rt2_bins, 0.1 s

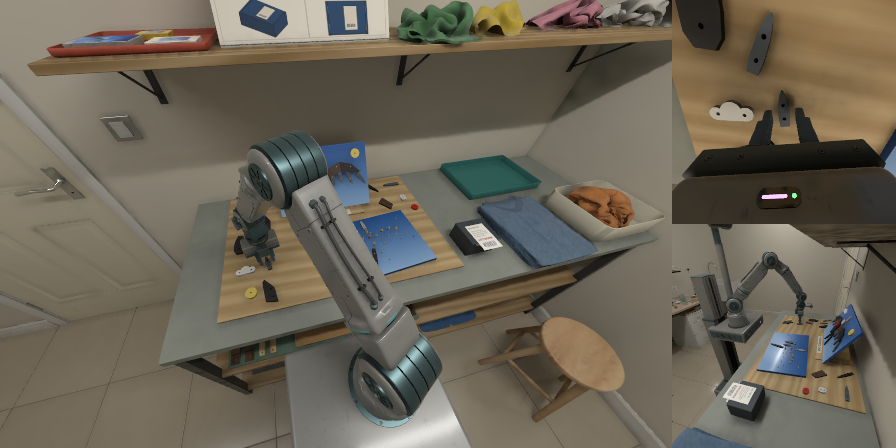R 501 257 868, -1 0 -100, 21 -98 0, 32. Base. Head -14 47. Camera 1 130 1543, 66 -17 -73, -25 -97 0

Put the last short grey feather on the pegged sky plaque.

0 128 128 123 128 128 130 181 128 128 128 128 128
